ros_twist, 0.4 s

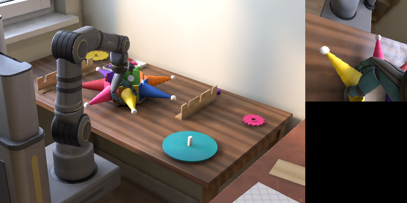R 392 68 44, 50 -36 -79, -60 51 -62, 41, tips 12 11 105, 18 63 105, 3 66 105. Base. Camera -733 -1004 844, 67 57 -46, 65 -76 1

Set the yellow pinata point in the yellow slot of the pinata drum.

twist: {linear: {x: 0.000, y: 0.001, z: 0.001}, angular: {x: 0.00, y: 0.00, z: 0.00}}
gripper: {position: 0.050}
thumb: {thumb_x: -0.004, thumb_y: -0.043, thumb_z: 0.004}
index: {index_x: 0.001, index_y: 0.033, index_z: 0.003}
middle: {middle_x: 0.000, middle_y: 0.024, middle_z: 0.003}
cmd_vel: {linear: {x: 0.000, y: 0.000}, angular: {z: 0.000}}
